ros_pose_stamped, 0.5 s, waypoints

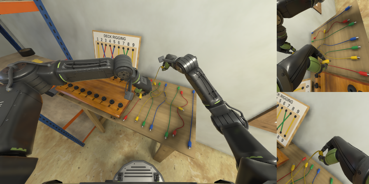R 640 -166 204, 44 18 -88, 90 -13 43, 4, tips 15 33 124, 16 59 126, 7 45 63, -10 43 56, -22 42 51. L 449 -16 151, 28 18 -94, -13 98 15, 4, tips 17 -32 124, 16 -58 126, 7 -45 63, -10 -43 56, -22 -42 51. Base. Head 0 46. Camera 104 -1 527, 69 0 -72, 0 -100 0
right_pose: {position: {x: 0.6399, y: -0.1658, z: 0.2041}, orientation: {x: 0.713, y: 0.656, z: 0.233, w: 0.085}}
right_gripper: {position: 0.0038}
right_thumb: {thumb_x: 0.0147, thumb_y: 0.0331, thumb_z: 0.1244}
right_index: {index_x: 0.0156, index_y: 0.0586, index_z: 0.1260}
right_middle: {middle_x: 0.0067, middle_y: 0.0451, middle_z: 0.0627}
right_ring: {ring_x: -0.0099, ring_y: 0.0430, ring_z: 0.0559}
right_little: {little_x: -0.0217, little_y: 0.0416, little_z: 0.0510}
left_pose: {position: {x: 0.4486, y: -0.0158, z: 0.1506}, orientation: {x: -0.056, y: 0.984, z: 0.084, w: 0.148}}
left_gripper: {position: 0.0043}
left_thumb: {thumb_x: 0.0169, thumb_y: -0.0322, thumb_z: 0.1243}
left_index: {index_x: 0.0164, index_y: -0.0579, index_z: 0.1257}
left_middle: {middle_x: 0.0065, middle_y: -0.0452, middle_z: 0.0628}
left_ring: {ring_x: -0.0098, ring_y: -0.0429, ring_z: 0.0555}
left_little: {little_x: -0.0221, little_y: -0.0421, little_z: 0.0507}
base: {forward: 0.0000, left: 0.0000, turn_left: 0.000}
head: {pan: -0.001, tilt: 0.800}

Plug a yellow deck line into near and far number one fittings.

right_pose: {position: {x: 0.6507, y: -0.1393, z: 0.1998}, orientation: {x: 0.800, y: 0.525, z: 0.291, w: 0.002}}
right_gripper: {position: 0.0000}
right_thumb: {thumb_x: 0.0160, thumb_y: 0.0456, thumb_z: 0.1204}
right_index: {index_x: 0.0177, index_y: 0.0461, index_z: 0.1217}
right_middle: {middle_x: 0.0067, middle_y: 0.0450, middle_z: 0.0629}
right_ring: {ring_x: -0.0100, ring_y: 0.0432, ring_z: 0.0557}
right_little: {little_x: -0.0214, little_y: 0.0416, little_z: 0.0510}
left_pose: {position: {x: 0.4987, y: 0.0298, z: 0.1462}, orientation: {x: -0.098, y: 0.963, z: 0.083, w: 0.238}}
left_gripper: {position: 0.0000}
left_thumb: {thumb_x: 0.0184, thumb_y: -0.0433, thumb_z: 0.1212}
left_index: {index_x: 0.0176, index_y: -0.0467, index_z: 0.1218}
left_middle: {middle_x: 0.0065, middle_y: -0.0452, middle_z: 0.0627}
left_ring: {ring_x: -0.0099, ring_y: -0.0426, ring_z: 0.0556}
left_little: {little_x: -0.0215, little_y: -0.0417, little_z: 0.0507}
base: {forward: 0.0000, left: 0.0001, turn_left: 0.000}
